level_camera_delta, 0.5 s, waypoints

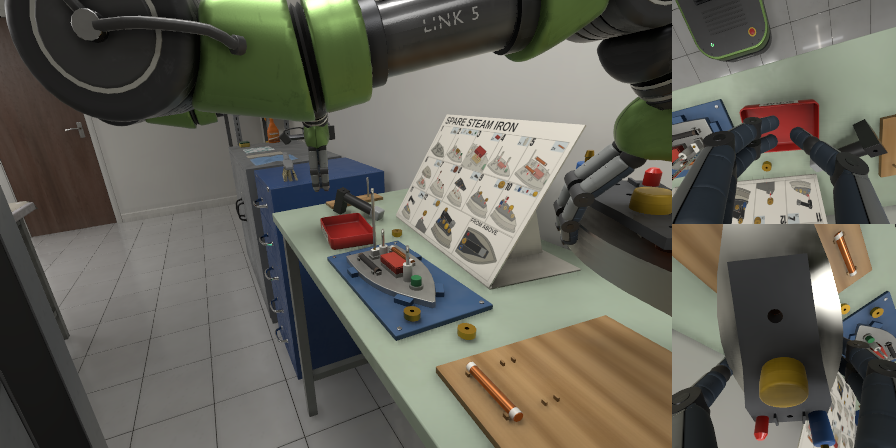R 296 155 343, 9 95 30, -95 -1 30, 100, tips 0 -58 145, 12 59 147, -12 60 146. L -51 204 842, 0 100 0, -1 0 100, 12, tips 0 15 145, 12 -14 147, -12 -14 147. Base. Camera 344, -3 35 94, 100 8 0

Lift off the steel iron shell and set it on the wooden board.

R506621492500502500485t500531499i500476501m500473500 L500500500500500500501t500500500i500500500m500500500 B500500500
